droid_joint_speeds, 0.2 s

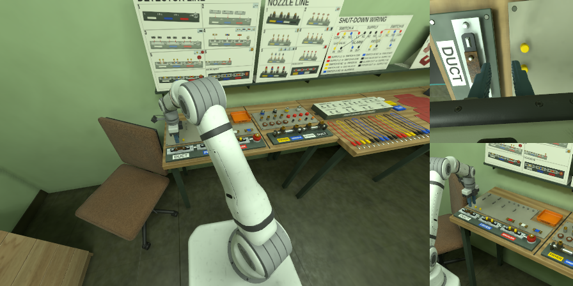R joints -25 40 84 0 56 112, 617 262 52, 0 0 -100, 100 5 0, 29. Torso joints 410. Camera 3 138 627, 69 -11 -72, -15 -99 0

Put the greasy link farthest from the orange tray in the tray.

[-0.05, -0.34, 0.59, 0.00, -0.25, 0.05, 0.74, 0.000]
